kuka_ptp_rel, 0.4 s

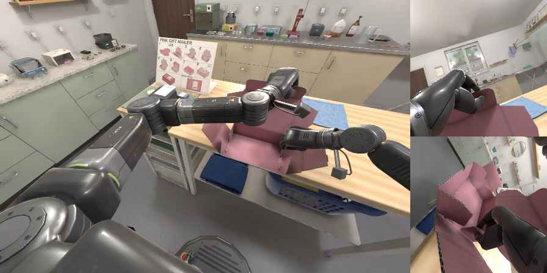R joints 74 45 -75 95 93 -46 -54, 541 -104 902, 39 9 -92, 1 99 10, 0, tips 12 42 121, 17 53 124, 7 45 63, -10 42 56, -22 42 51. L joints 82 23 -79 100 -6 -55 96, 621 -53 1105, 71 -44 -55, -61 1 -79, 0, tips 16 -37 122, 17 -49 124, 7 -45 63, -10 -43 56, -22 -42 51. Torso joints 266. Base. Head 24 44. Camera 95 34 1355, 61 29 -73, 41 -91 -2

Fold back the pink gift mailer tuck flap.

R: PTP_REL {A1 0.16, A2 0.06, A3 0.05, A4 0.14, A5 -0.02, A6 -0.11, A7 0.15}
L: PTP_REL {A1 -6.86, A2 0.02, A3 -1.02, A4 -0.50, A5 -16.47, A6 1.30, A7 6.22}
L: SET_thumb({thumb_x -0.6, thumb_y 1.0, thumb_z 0.8})
L: SET_index({index_x 0.5, index_y 1.2, index_z -1.5})
SET_torso({t1 -1.2})
